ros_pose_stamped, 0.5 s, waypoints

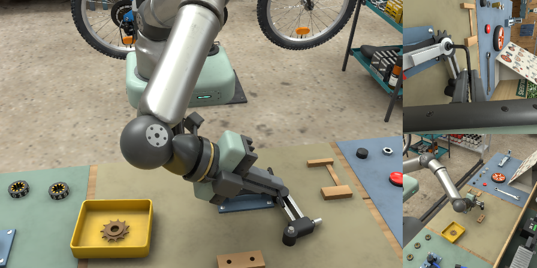R 683 153 955, 2 87 -49, 1 49 87, 4. Base. Camera 1128 -21 1426, -78 10 -62, 13 99 -1
pose: {position: {x: 0.6828, y: 0.1533, z: 0.9547}, orientation: {x: 0.010, y: 0.864, z: 0.503, w: 0.005}}
gripper: {position: 0.0041}
base: {forward: 0.0000, left: 0.0000, turn_left: 0.000}

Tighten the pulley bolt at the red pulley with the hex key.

pose: {position: {x: 0.6790, y: 0.1394, z: 0.9548}, orientation: {x: 0.124, y: 0.858, z: 0.494, w: 0.072}}
gripper: {position: 0.0000}
base: {forward: 0.0000, left: 0.0002, turn_left: 0.000}
